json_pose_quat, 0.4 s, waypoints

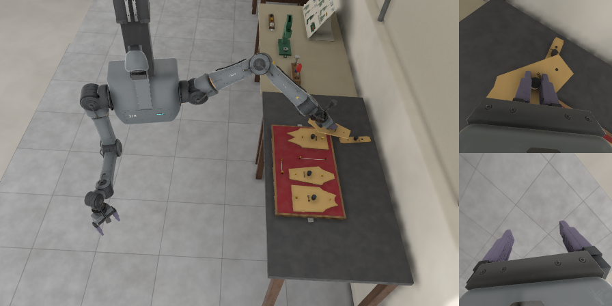R 446 -241 557, 12 15 -98, 68 -74 -3, 94. L 189 931 905, -18 69 -70, 97 25 0, 21. Base. Camera 1455 141 2315, -62 13 -77, 14 99 5
{"right": {"position": [0.446, -0.241, 0.557], "rotation": [0.047, -0.928, -0.360, -0.084], "gripper": 0.094}, "left": {"position": [0.189, 0.931, 0.905], "rotation": [0.304, -0.566, -0.729, -0.236], "gripper": 0.021}, "base": [0.000, 0.000, 0.000]}

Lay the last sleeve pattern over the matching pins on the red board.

{"left": {"position": [0.308, 0.821, 0.894], "rotation": [0.337, -0.430, -0.819, -0.178], "gripper": 0.000}}
